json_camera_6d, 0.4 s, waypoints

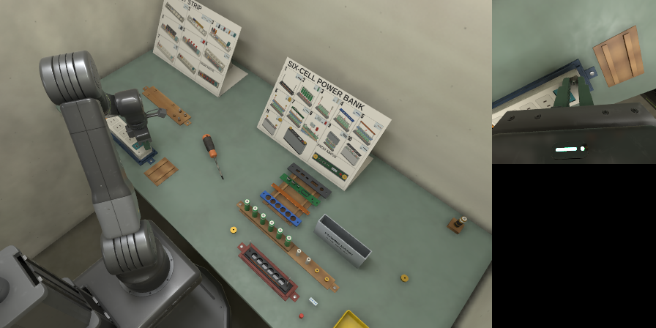R -364 -71 1316, 0 55 84, 40 77 -50, 13. Base. Camera 1944, 1 -54 -84
{"arm": {"position": [-0.364, -0.071, 1.316], "rotation": [0.917, -0.332, 0.221, 0.399, 0.769, -0.499], "gripper": 0.013}, "base": [0.000, 0.000, 0.000]}

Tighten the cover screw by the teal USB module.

{"arm": {"position": [-0.365, -0.071, 1.316], "rotation": [0.249, -0.811, 0.529, 0.968, 0.211, -0.133], "gripper": 0.013}, "base": [0.000, 0.000, 0.000]}
